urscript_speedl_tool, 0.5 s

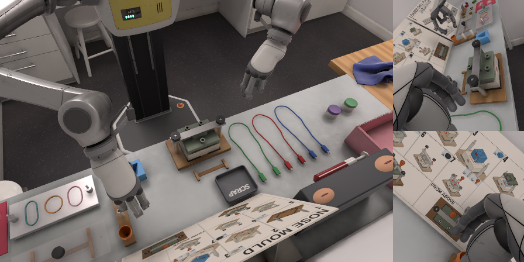R -142 586 231, 0 100 -1, 53 -1 -85, 40, tips 14 23 134, 26 79 136, 7 79 135, -11 44 71. L 175 542 559, 0 100 0, 57 0 82, 39, tips 14 -23 134, 25 -79 135, 6 -78 135, -11 -44 71. Base. Camera 716, 1 81 59, 100 -1 0

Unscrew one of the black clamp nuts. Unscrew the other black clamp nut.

speedl(in_tool([0.183, -0.118, -0.025, 0.01, 0.00, -0.40]), a=5) # right
rq_move(156) # right
set_thumb([0.000, 0.000, 0.000]) # right
set_index([0.000, 0.000, 0.000]) # right
set_middle([0.000, 0.000, 0.000]) # right
set_ring([0.000, 0.000, 0.000]) # right
speedl(in_tool([0.029, -0.084, 0.021, 0.00, 0.00, -0.39]), a=5) # left
rq_move(158) # left
set_thumb([0.000, 0.000, 0.000]) # left
set_index([0.000, 0.000, 0.000]) # left
set_middle([0.000, 0.000, 0.000]) # left
set_ring([0.000, 0.000, 0.000]) # left
set_base([0.000, 0.000, 0.000])
